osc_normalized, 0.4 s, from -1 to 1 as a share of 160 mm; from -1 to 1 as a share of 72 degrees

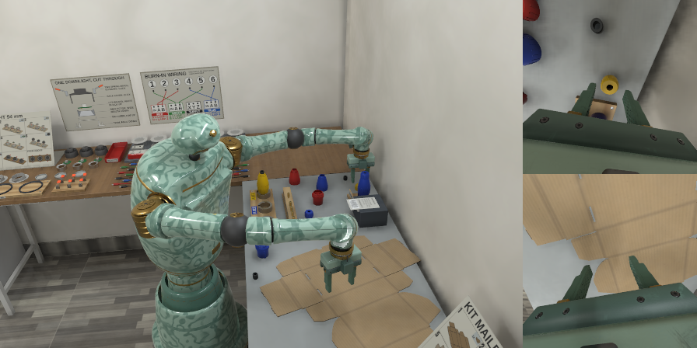R 682 -117 110, 0 0 -100, 68 73 0, 66. L 554 594 52, 0 0 -100, 87 49 0, 49. Base. Camera 944 -1049 1045, -41 77 -49, 90 44 -6

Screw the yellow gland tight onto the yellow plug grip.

[0.000, 0.000, 0.000, 0.000, 0.000, 0.000, -0.20, 0.004, -0.013, -0.215, 0.000, 0.000, 0.000, 0.11, 0.000, 0.000, 0.000]
